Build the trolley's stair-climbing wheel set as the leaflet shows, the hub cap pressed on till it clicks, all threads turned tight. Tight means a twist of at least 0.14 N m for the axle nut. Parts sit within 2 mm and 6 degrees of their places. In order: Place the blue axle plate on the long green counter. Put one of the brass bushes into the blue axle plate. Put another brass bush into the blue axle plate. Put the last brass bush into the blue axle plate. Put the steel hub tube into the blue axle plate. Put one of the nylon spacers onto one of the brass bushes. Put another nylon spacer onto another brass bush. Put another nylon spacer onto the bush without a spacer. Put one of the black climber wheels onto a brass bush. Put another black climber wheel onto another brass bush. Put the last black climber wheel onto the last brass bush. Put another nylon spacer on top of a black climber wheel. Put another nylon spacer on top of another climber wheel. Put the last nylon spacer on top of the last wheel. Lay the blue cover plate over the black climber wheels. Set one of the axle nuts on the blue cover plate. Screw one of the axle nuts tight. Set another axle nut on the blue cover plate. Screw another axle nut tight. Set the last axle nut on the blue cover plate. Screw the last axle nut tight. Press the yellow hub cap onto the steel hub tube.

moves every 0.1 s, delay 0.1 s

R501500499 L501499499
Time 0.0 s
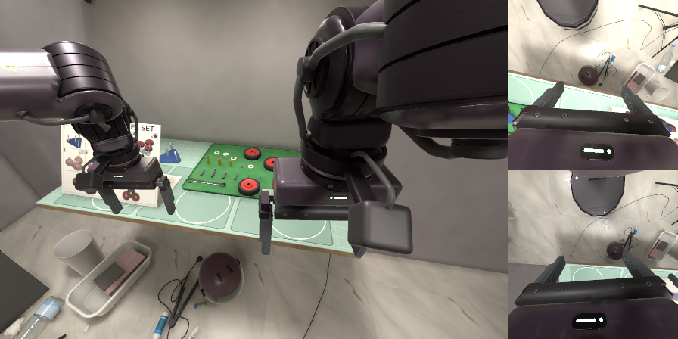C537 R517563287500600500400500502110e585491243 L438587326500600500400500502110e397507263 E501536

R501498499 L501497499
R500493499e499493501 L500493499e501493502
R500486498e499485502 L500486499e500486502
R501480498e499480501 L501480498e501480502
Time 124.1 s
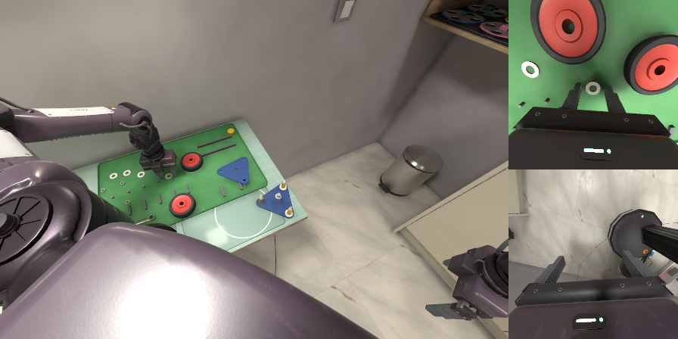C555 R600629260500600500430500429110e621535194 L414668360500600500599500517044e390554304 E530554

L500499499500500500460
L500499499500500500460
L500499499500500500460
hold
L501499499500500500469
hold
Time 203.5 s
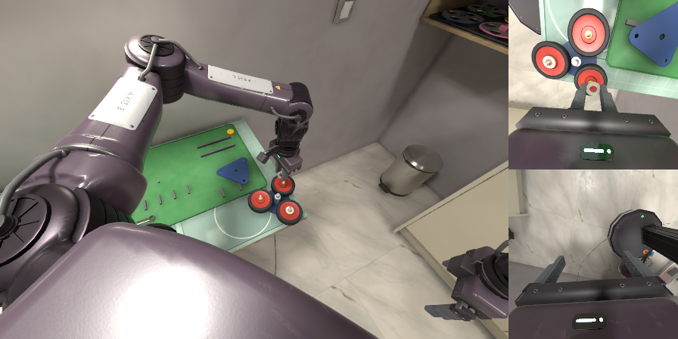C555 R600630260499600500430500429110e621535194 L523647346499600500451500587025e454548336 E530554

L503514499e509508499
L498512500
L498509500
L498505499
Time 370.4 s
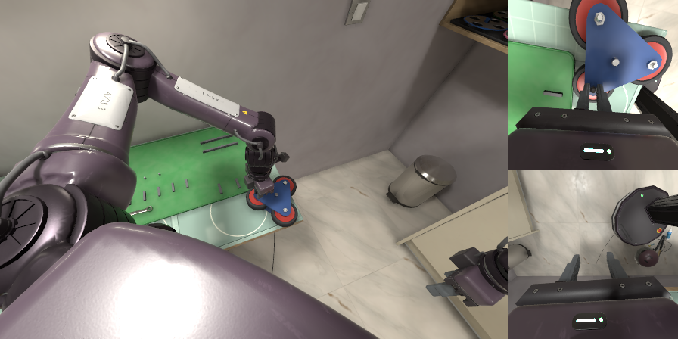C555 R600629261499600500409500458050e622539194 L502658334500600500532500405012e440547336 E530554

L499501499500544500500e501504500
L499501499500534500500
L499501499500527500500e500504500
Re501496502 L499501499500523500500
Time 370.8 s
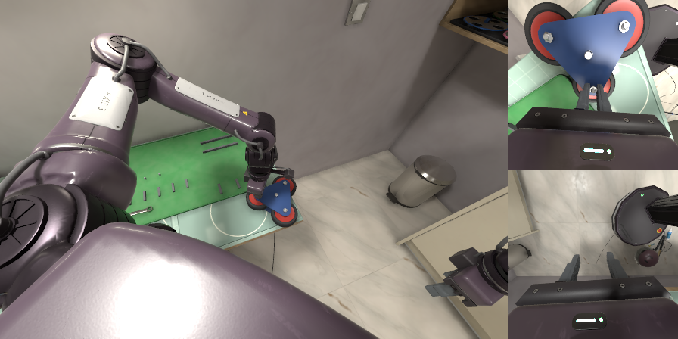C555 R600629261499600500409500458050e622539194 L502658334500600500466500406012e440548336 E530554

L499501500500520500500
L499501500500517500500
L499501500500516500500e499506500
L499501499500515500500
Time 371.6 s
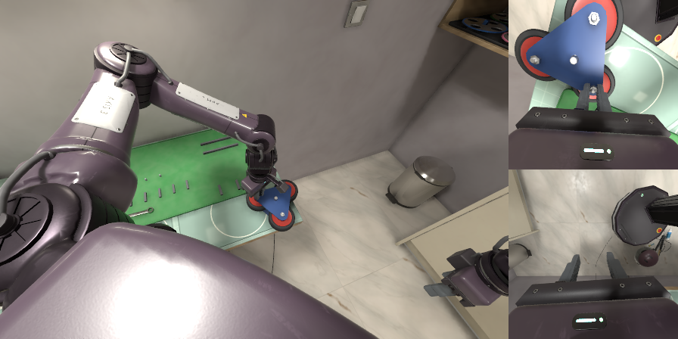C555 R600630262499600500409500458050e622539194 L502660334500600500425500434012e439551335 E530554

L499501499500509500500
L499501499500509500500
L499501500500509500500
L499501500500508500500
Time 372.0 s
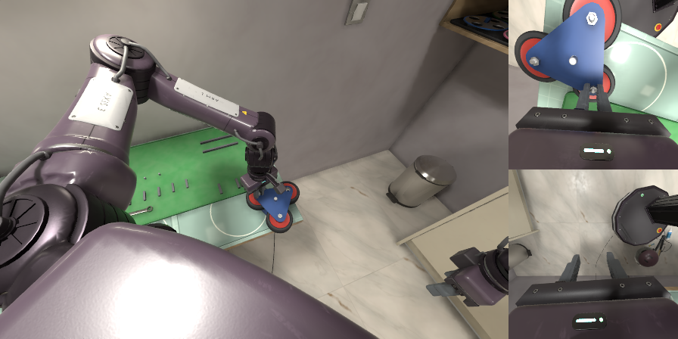C555 R600628262499600501409500458050e622539194 L502658334500600500416500445012e440548336 E530554

L499501500500507500500
L499501500500507500500
hold
L499501499500502500500
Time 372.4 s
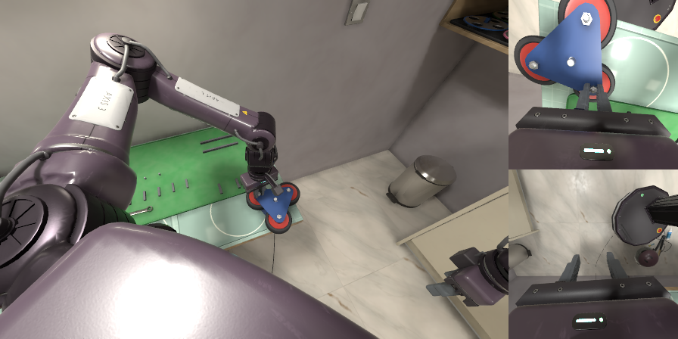C555 R600628262499600500409500458050e622539194 L502658334500600500411500454012e440548336 E530554

hold
hold
L499501499500501500512
hold
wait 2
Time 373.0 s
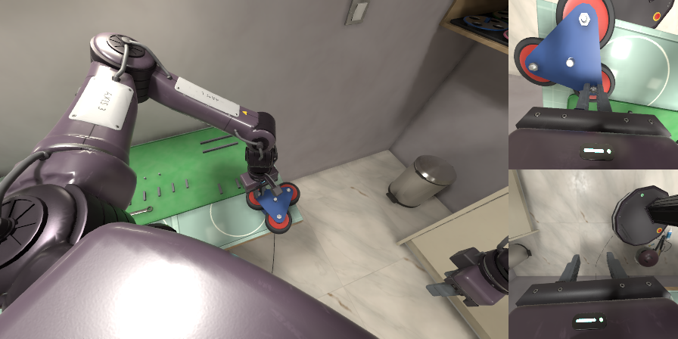C555 R600628262499600500409500458050e622539194 L502658334500600500410500456012e440548336 E530554

hold
hold
L500501501
hold
hold
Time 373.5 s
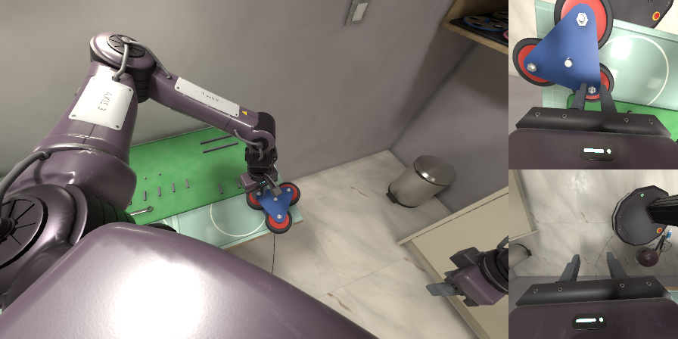C555 R600628262499600500409500458050e622539194 L502658334500600500410500456024e440548336 E530554

L500489501
L500478500
L500475499
L499479499
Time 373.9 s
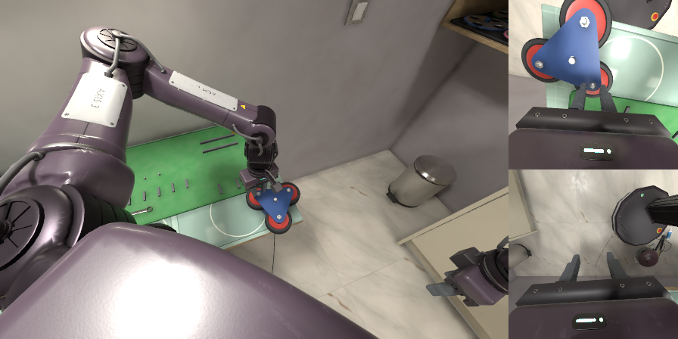C555 R600628261499600500409500458050e622539194 L502652333500600500410500456024e438545335 E530554

L499488499
hold
hold
hold
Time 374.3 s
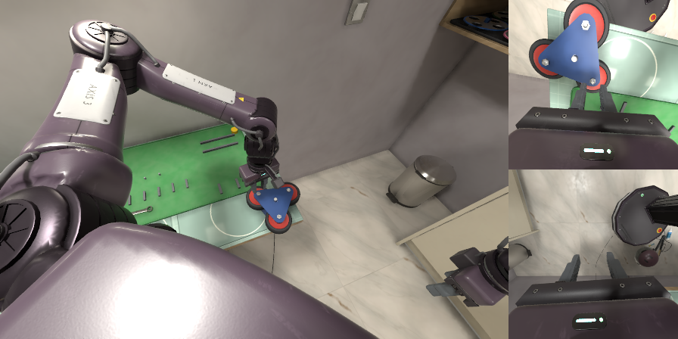C555 R600628262499600501409500458050e622539194 L502648334500600500410500456024e437543335 E530554

hold
B502504498
B509514493
B518526487
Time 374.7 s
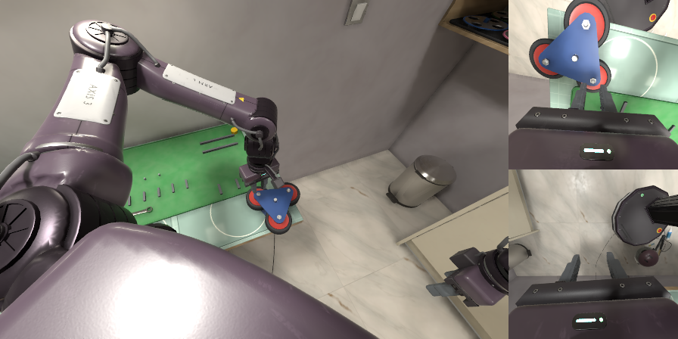C555 R600628262499600501409500458050e622539194 L502648334500600500410500456024e436543335 E530554

B525536483
B528540482
B525536484
B518526488
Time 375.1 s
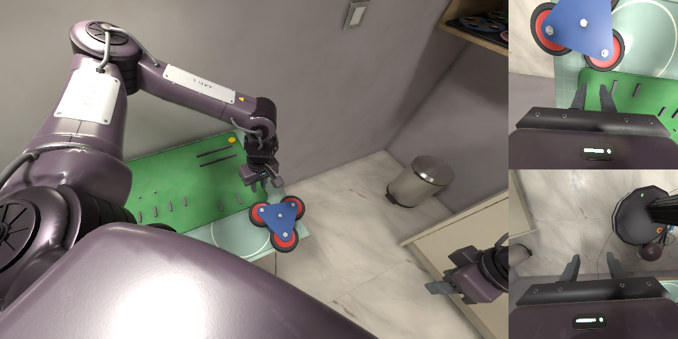C555 R600628262500600500409500458050e624539193 L502649334500600500410500456024e438543331 E530554

B508512494
hold
hold
hold
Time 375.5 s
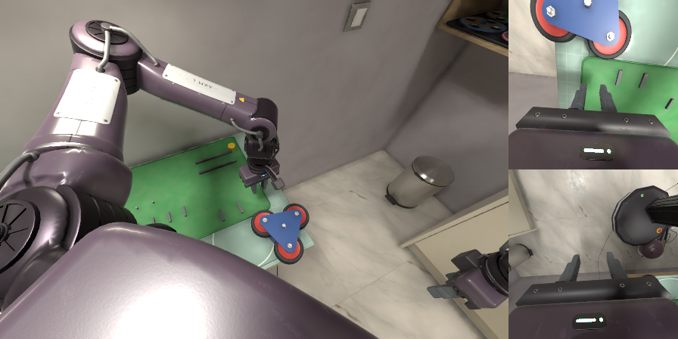C555 R601628260499600501409500458050e622539192 L502648333500600500410500456024e437543334 E530554

hold
hold
hold
hold
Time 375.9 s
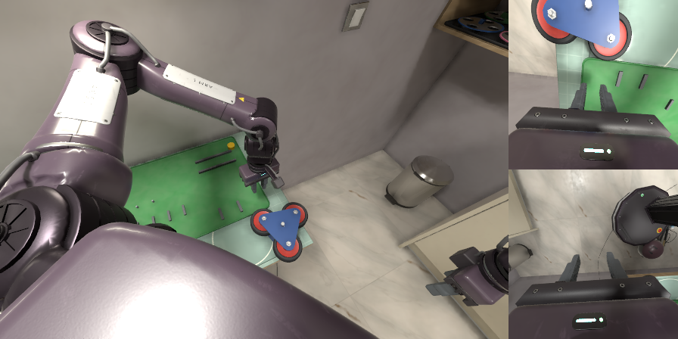C555 R600628262499600500409500458050e622539193 L502648334500600500410500456024e437543334 E530554

hold
hold
L494500512500493500524
L488500525500484500500
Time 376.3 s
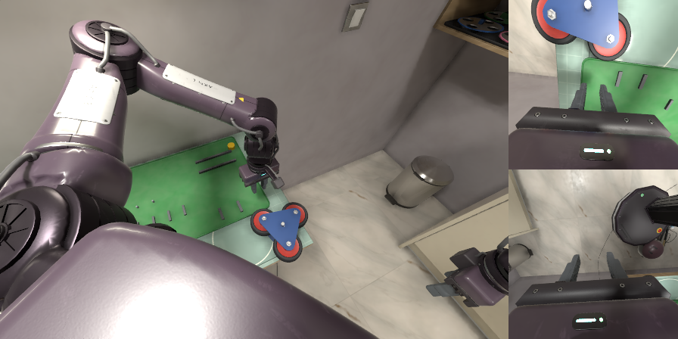C555 R600628262499600501409500458050e622539194 L502648334500600500411500455024e437543335 E530554

L483500534500476500500
L481500538500470500500
L482499538500467500500
L484499536500466500500
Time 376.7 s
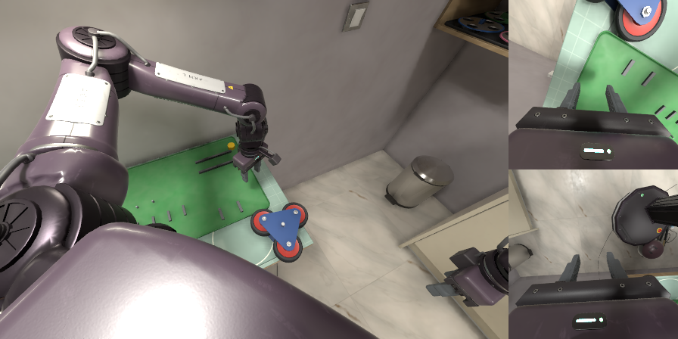C555 R600628261499600500409500458050e622539194 L495648350499600500436499424048e432545333 E530554

L485499534501466500500
L484500533501467500500
L485499532501467500500
L485499531500466500500
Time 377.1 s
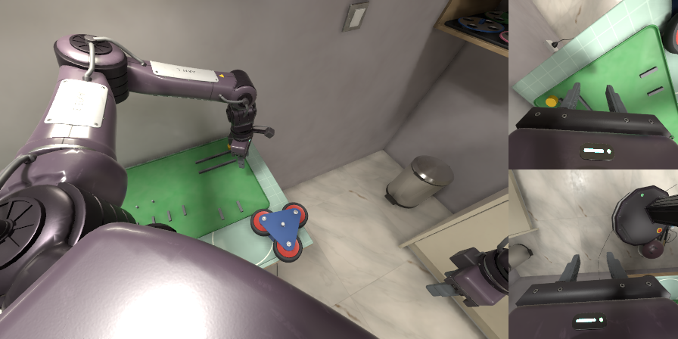C555 R600628261499600500409500458050e622539194 L488648366500600500483500401048e429547333 E530554

L485500532500467500500e507503503
L485500533501467500500
L484500534501467500500
L483501535501467500500
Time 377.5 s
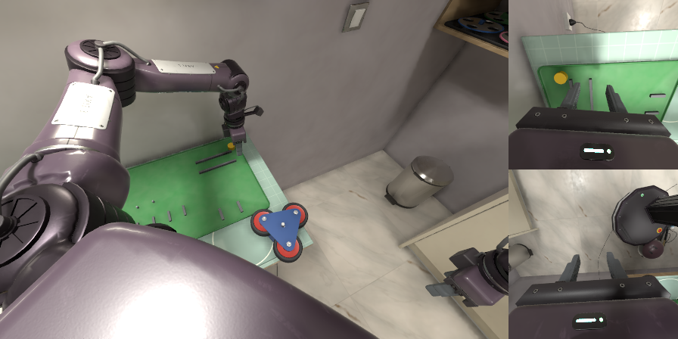C555 R600629261499600500409500458050e622539194 L481649380500600500535500406048e431549334 E530554

L484505535500470500500
L485510532500473500500
L490515522501480500500
L494516511501488500500
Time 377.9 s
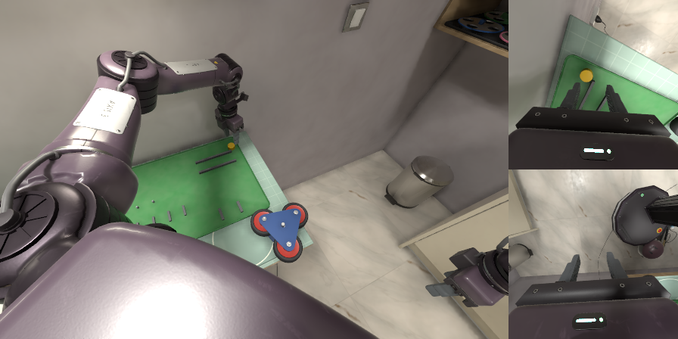C555 R600629261500600500409500458050e622539193 L475652395500600499572499431048e439554335 E530554

L497510503
hold
hold
hold
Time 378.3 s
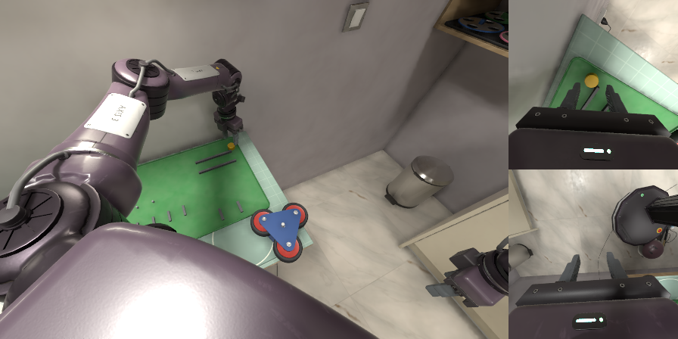C555 R600629261499600500409500458050e622539193 L474656397500600500577500436048e443558335 E530554

hold
hold
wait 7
L499508500
L498518501
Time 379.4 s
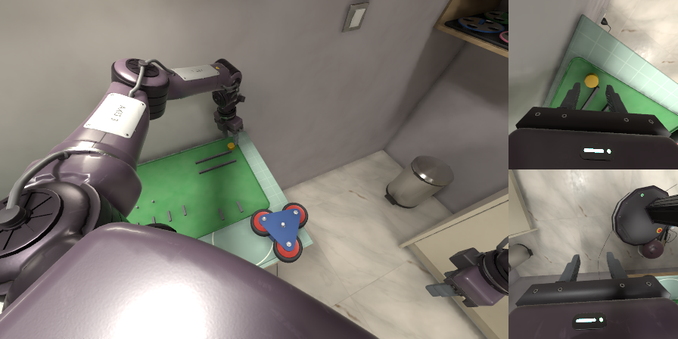C555 R600629261499600500409500458050e622539193 L474656397500600500576500435048e443558335 E530554

L499521501
L499519500
L499514498
L499509498
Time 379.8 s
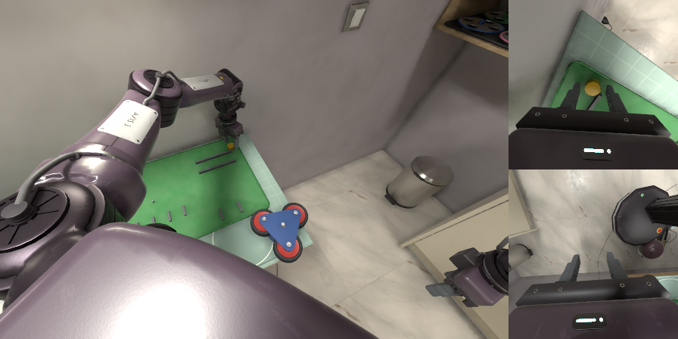C555 R600629261499600500409500458050e622539193 L474665398500600500576500435048e448563335 E530554

hold
L499500498
hold
hold
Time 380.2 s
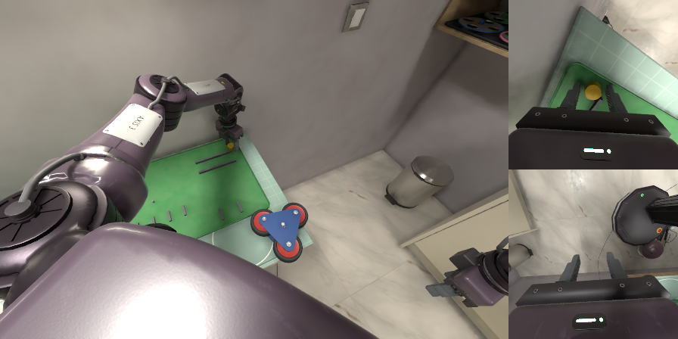C555 R600629261499600500409500458050e622539193 L474667398500600500576500435048e449565335 E530554

L499499498500500500460
L499499498500500500460
L500499498500500500460
hold
L499499498500500500461
hold
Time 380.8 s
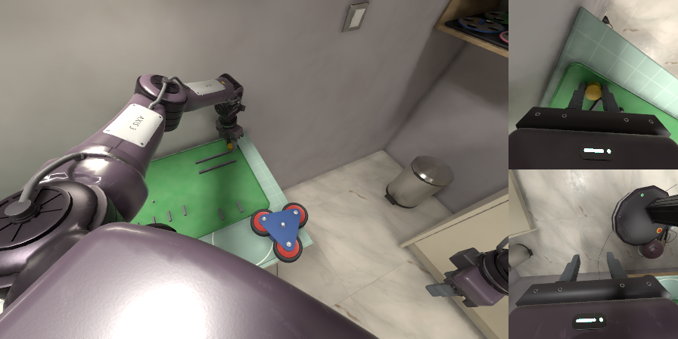C555 R600629261499600500409500458050e622539193 L474667398500600500576500435031e449565335 E530554

hold
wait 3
L500485498
L500470497
L502459491
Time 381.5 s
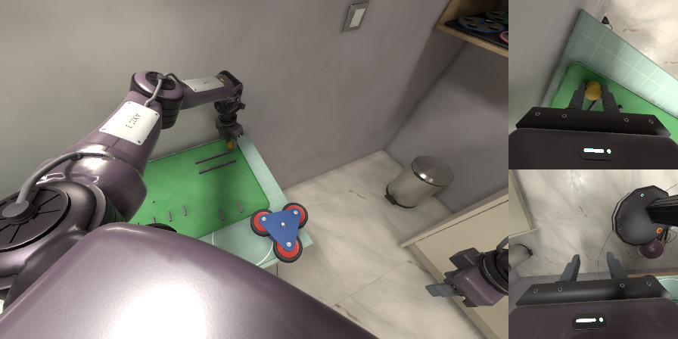C555 R600629261499600500409500458050e622539193 L474663398500600500576500435030e448564335 E530554

L507457483
L514466471
L520480459
L524491453e485492497
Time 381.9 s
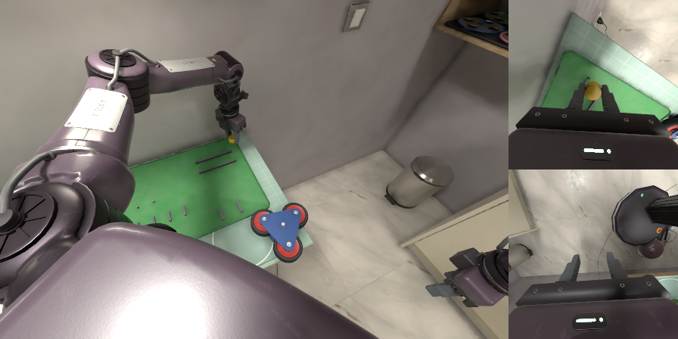C555 R600629261499600500409500458050e622539193 L478648389500600500576500435030e436553335 E530554

L525496452
L525498452
L524498451
L524498451e504497501
